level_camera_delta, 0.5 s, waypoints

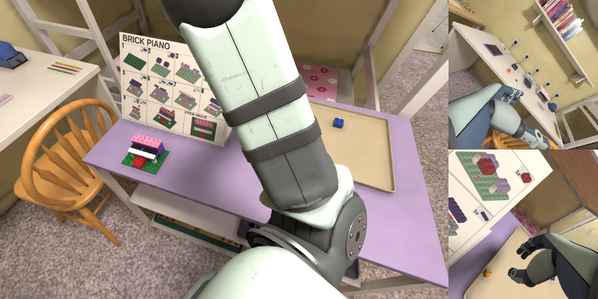R 101 448 496, -1 100 3, 41 -3 91, 27, tips 13 19 104, 20 59 105, 5 60 105, -9 34 55. L -506 332 38, -16 -9 98, 94 -31 12, 81, tips 13 10 103, 18 -89 104, 3 -89 105, -11 -90 102. Base. Head -47 53. Camera 589, 0 80 60, 100 0 0

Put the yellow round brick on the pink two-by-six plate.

R502623499496513500501t500500500i500499500r500500500 L500500500500500500500 B500500500 E501500
